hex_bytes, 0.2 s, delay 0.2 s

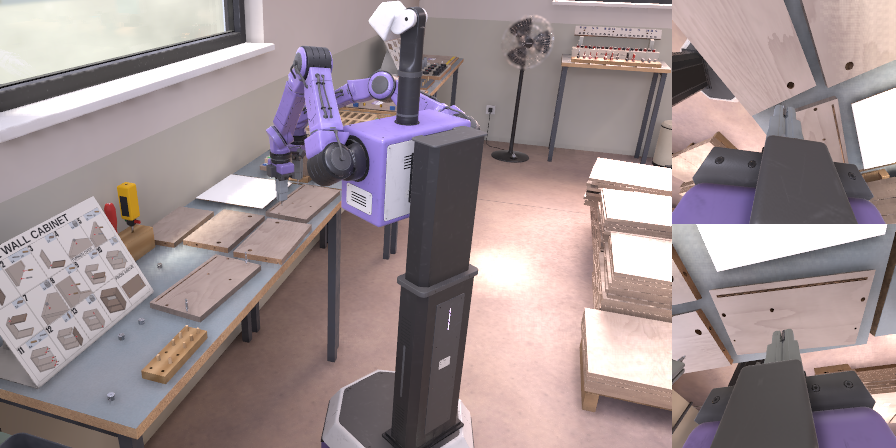R -129 743 2019, 0 100 0, 33 0 95, 5. L -171 748 1832, 0 100 0, -56 0 83, 5. Base. Camera 1663, 0 42 91, 100 -1 0

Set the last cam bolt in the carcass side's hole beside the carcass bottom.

800800800800800800FF180E7FD802800800800FFF80080075A
